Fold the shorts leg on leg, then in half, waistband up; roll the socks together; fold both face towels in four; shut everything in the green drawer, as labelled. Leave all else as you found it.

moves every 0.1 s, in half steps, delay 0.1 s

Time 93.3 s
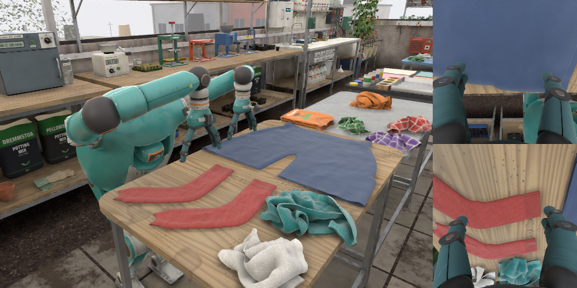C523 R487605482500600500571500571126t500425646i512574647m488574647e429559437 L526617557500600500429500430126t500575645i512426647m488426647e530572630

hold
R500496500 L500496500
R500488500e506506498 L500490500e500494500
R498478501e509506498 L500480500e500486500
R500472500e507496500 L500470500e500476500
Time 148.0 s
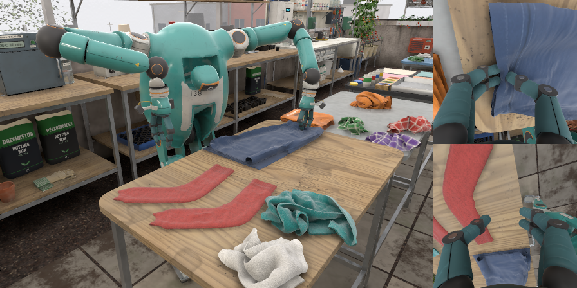C523 R455599493502600495441506580049t500466646i512533647m488533647e383519489 L598625589488598486435482426009t500511640i512485644m488485644e596521655

L497500498498500503500t500509504i500495502m500495502
L498500496t500511504i500493502m500493502
L498500496496500502500t500508503i500496502m500496502
L496500495t500505502
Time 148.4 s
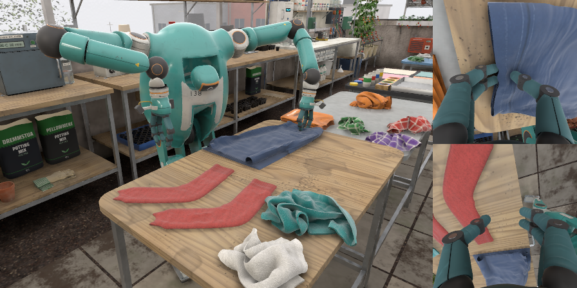C523 R455599493502600495441506580049t500466646i512533647m488533647e383519489 L597625588486598484435479427024t500521645i512480646m488480646e596521656

L498502496498500503500t500500501i500502501m500501501
L496502495498500503500t500493498i500505499m500505499
L496502495495500504500t500483493i500512496m500513496
L495502497495500504500t500475489i500519493m500519493
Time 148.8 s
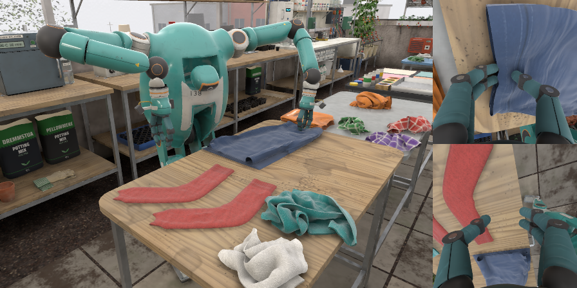C523 R455599493502600495441505580049t500466646i512533647m488533647e383519489 L596625587484597482436476427014t500515643i512484645m488484645e596521656

L498500499495500504500m500517494
L498500496494500506500i500512495m500513495
L498500496494500506500t500490496i500511496m500512496
L497502498494502506500t500489496
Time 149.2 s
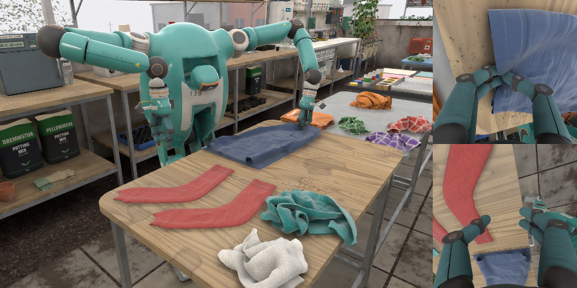C523 R455599493502600495441506580049t500466646i512533647m488533647e383519489 L596625586481596478437471428000t500504639i512492643m488491643e595521656

L497502498491500506500t500489495i500511496m500512495
L498500496491500506500t500488494i500513495m500514494
L499500497495500504500t500487494
hold
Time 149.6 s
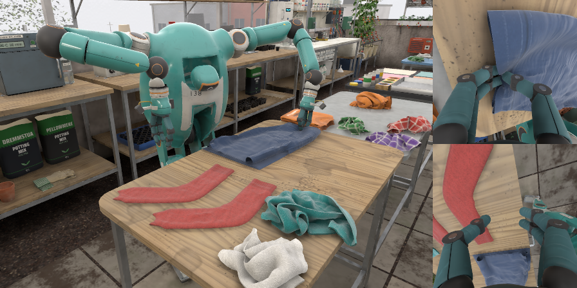C523 R455599493502600495441506580049t500466646i512533647m488533647e383519489 L595625586477594473438465430000t500504640i512492644m488491644e595521657

Lt500487493i500514494m500515494
Lt500486492
L499500502501500498500i500515493m500516493
hold
hold
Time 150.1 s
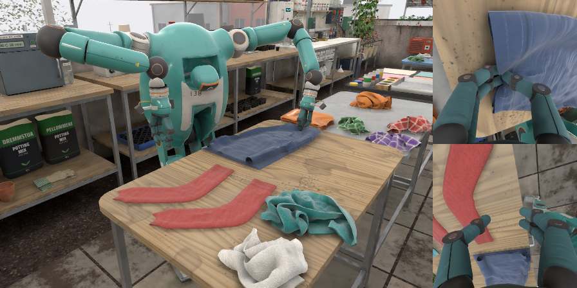C523 R455599493502600495441506580049t500466646i512533647m488533647e383519489 L595625586477594474438465430000t500504641i512492645m488491645e595521657

hold
L500496500
L500492500502500501500
L502490501
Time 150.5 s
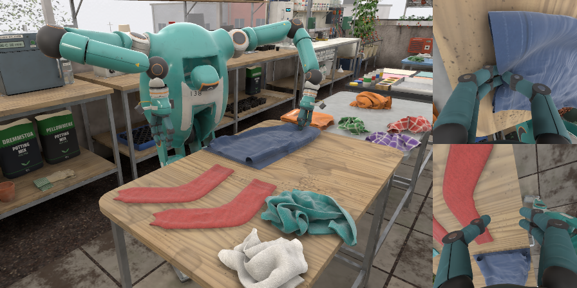C523 R455599493502600495441506580049t500466646i512533647m488533647e383519489 L595624586477594474438465430000t500504641i512492645m488491645e595520657

L503486499
L502482501
L502478501503500499500
L502476501
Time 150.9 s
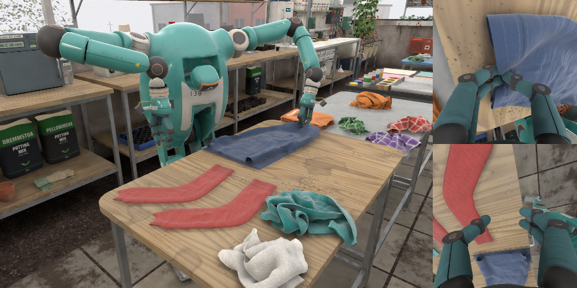C523 R455599493502600495441506580049t500466646i512533647m488533647e383519489 L595620586477594475438466429000t500504641i512492645m488492645e594518658

L501474498503500499500
L501470498504500498500
L499468497504500498500
L496470495504500498500
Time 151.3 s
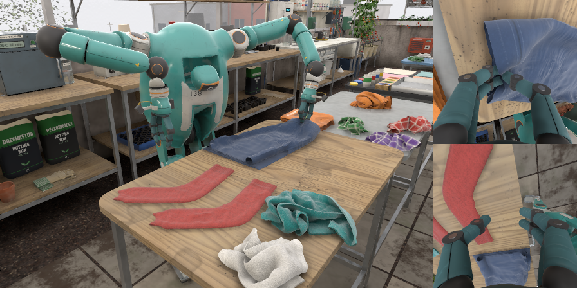C523 R455599493502600495441506580049t500466646i512533647m488533647e383519489 L596614586478595477437469429000t500504641i512492645m488492645e593515659

L493470493505500496500
L492470490
L492474487504500498500
L490478489504500498500
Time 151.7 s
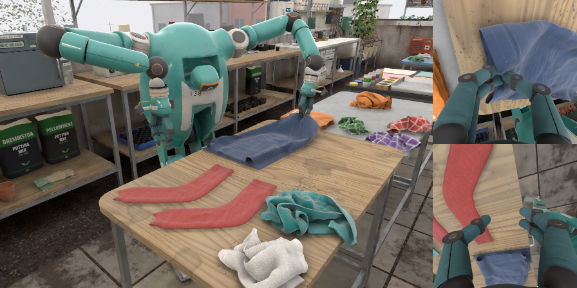C523 R455599493502600495441506580049t500466646i512533647m488533647e383519489 L594608584481596480437473428000t500504641i512492645m488492645e592513659

L490480489502500497500
L492484490
L494488491501500498500
L494490494
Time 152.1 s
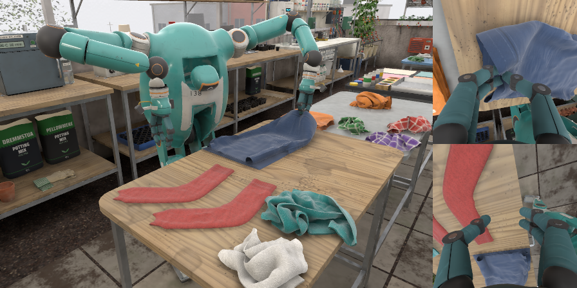C523 R455599493502600495441506580049t500466646i512533647m488533647e383519489 L592604582483597482436475427000t500504641i512492645m488492645e592512659

L496492495503500499500
L497494498
L498498499
hold
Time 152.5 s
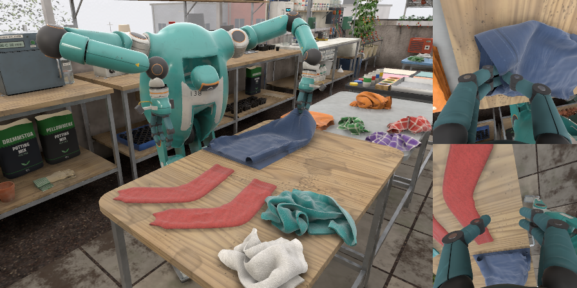C523 R455599493502600495441506580049t500466646i512533647m488533647e383519489 L592603582483597483436476427000t500504641i512492645m488492645e592512659

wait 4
E501500
E516499
E544495
E578491
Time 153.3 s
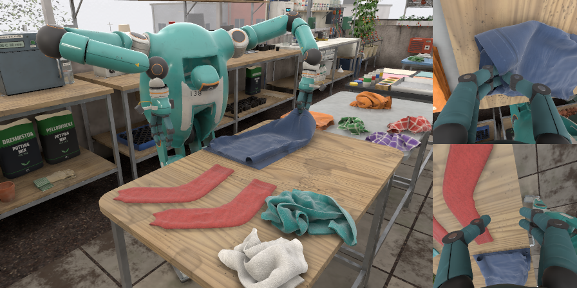C523 R455599493502600495441506580049t500466646i512533647m488533647e383519489 L592603582483597483436476427000t500504641i512492645m488492645e592512658

E606487
E618486
E614486
E591489
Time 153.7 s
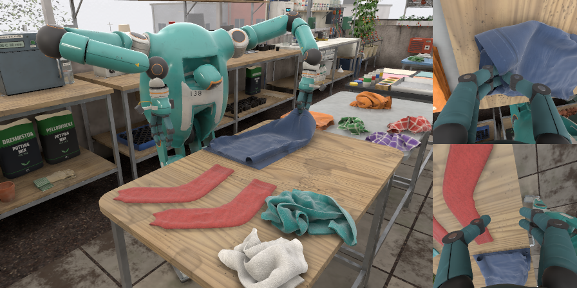C523 R455599493502600495441506580049t500466646i512533647m488533647e383519489 L592603582483597483436476427000t500504641i512492645m488492645e592512658

E556493
hold
hold
hold
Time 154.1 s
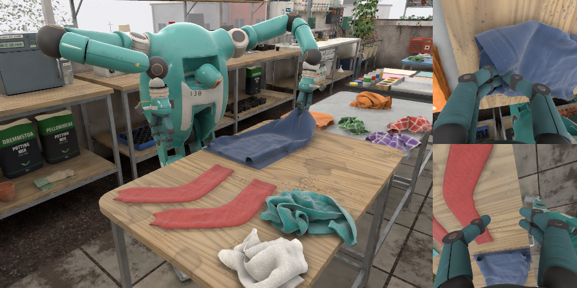C523 R455599493502600495441506580049t500466646i512533647m488533647e383519489 L592603582483597483436476427000t500504641i512492645m488492645e592512658

hold
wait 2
L502504501498500501500
L503508505
L506510507
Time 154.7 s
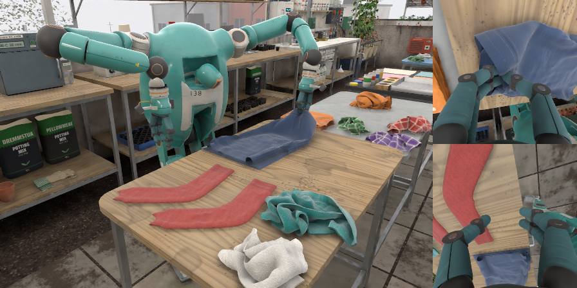C523 R455599493502600495441506580049t500466646i512533647m488533647e383519489 L592604582483597482436475427000t500504641i512492645m488492645e592512659

L506512507499500502500
L509518510
L510520514497500503500
L512524513
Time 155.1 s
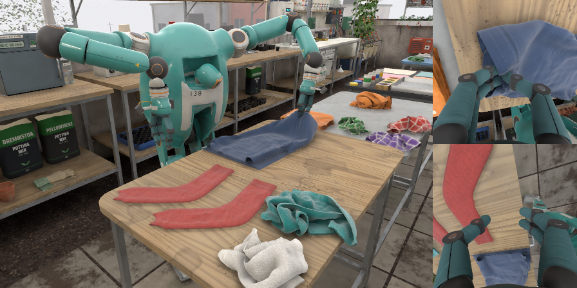C523 R455599493502600495441506580049t500466646i512533647m488533647e383519489 L594607584481596481437473428000t500504641i512492645m488492645e592513659

L512528515497500503500
L512530515497500503500
L512530515497500503500
L512530515497500503500
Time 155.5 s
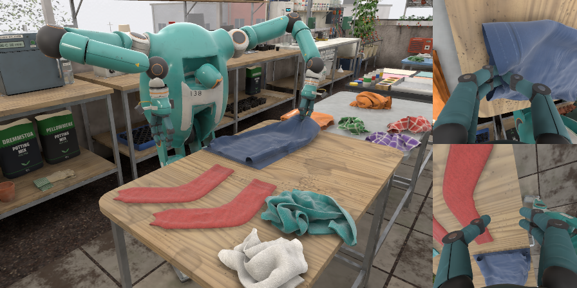C523 R455599493502600495441506580049t500466646i512533647m488533647e383519489 L596614587479595478437470428000t500504641i512492645m488492645e593514659

L512530515497500503500
L510526514
L509522512498500501500
L507520511
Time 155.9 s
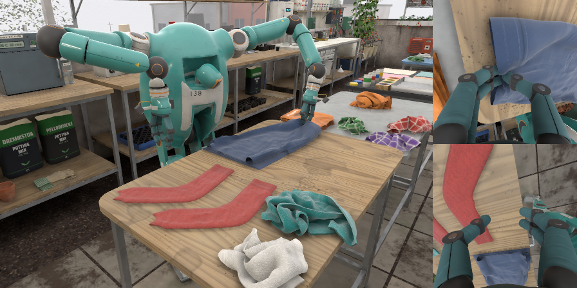C523 R455599493502600495441506580049t500466646i512533647m488533647e383519489 L599619590477594476438467429000t500504641i512492645m488492645e593516659

L506516507499500502500
L505512505
L503508505
L503504503
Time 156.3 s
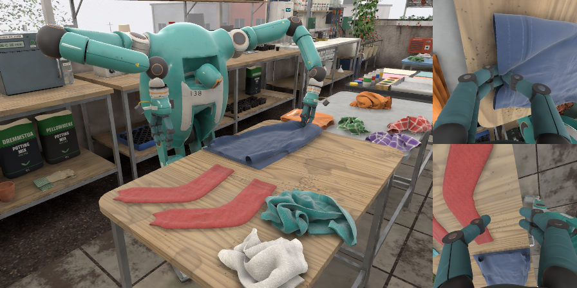C523 R455599493502600495441506580049t500466646i512533647m488533647e383519489 L600622591476594476438466429000t500504641i512492645m488492645e594518659

L503502503t500488494i500513495m500514494
Lt500491496i500510496m500511495
L503500503t500492497i500509496m500510496
L503498503t500496498i500506497m500506497
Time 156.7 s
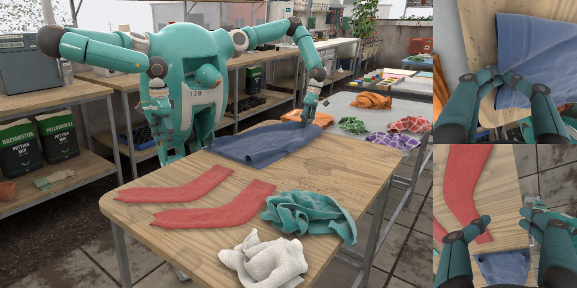C523 R455599493502600495441506580049t500466646i512533647m488533647e383519489 L600623592476594476438466429000t500504641i512493645m488492645e594518659

L503498505t500505502i500498500m500499500
L503498505t500512504i500492501m500493501
L505498505t500512504m500493501
L505498503t500515503i500489502m500489501
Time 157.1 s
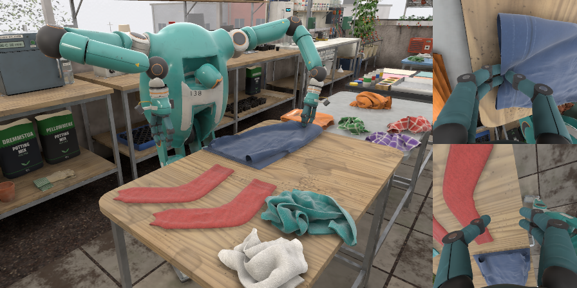C523 R455599493502600495441506580049t500466646i512533647m488533647e383519489 L601622593476594476438466429010t500514645i512487646m488487646e593517659

L502496501t500506501i500495501m500495501
L502496501501500498500t500508500i500492500m500492500
L500494500503500497500t500502500i500496500m500497500
L498490499507500494500t500507500i500491500m500492500
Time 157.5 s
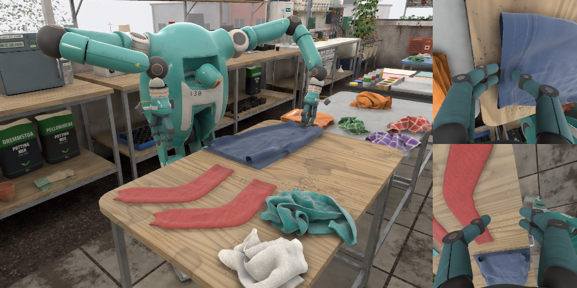C523 R455599493502600495441506580049t500466646i512533647m488533647e383519489 L602621593477595477438468429027t500523646i512479647m488479647e593517659

L499486498510500489500t500503500i500496500m500497500
L499482498511500489500t500508500i500492500m500491500
L498478499512500491500t500503500i500498500m500497500
L498478499510500491500t500508500i500492500m500492500
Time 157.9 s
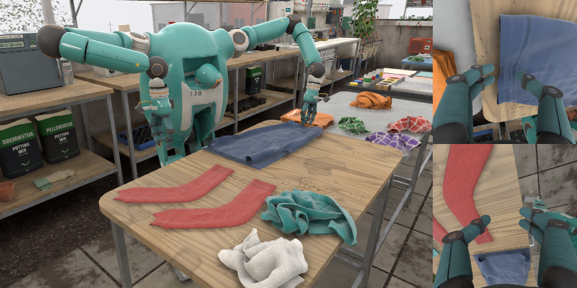C523 R455599493502600495441506580049t500466646i512533647m488533647e383519489 L601618593485598485436478427040t500529646i512472647m488472647e593515659

L499478498508500492500t500503500i500497500m500497500
L499480498506500492500t500507500i500493500m500493500
L500482500506500492500t500503500i500497500m500497500
L500484500507500494500t500505500i500495500m500495500
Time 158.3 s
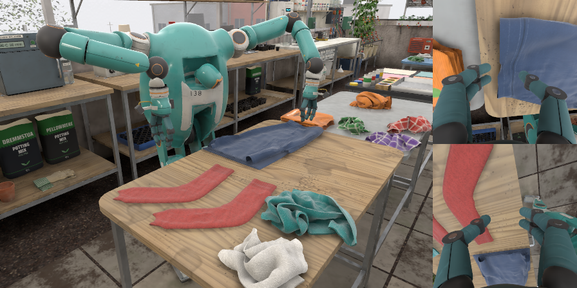C523 R455599493502600495441506580049t500466646i512533647m488533647e383519489 L602613593491599490434487426051t500535646i512467647m488467647e592513660

L499486498505500497500
L498488499503500497500t500504500i500496500m500496500
L498490499503500497500
hold
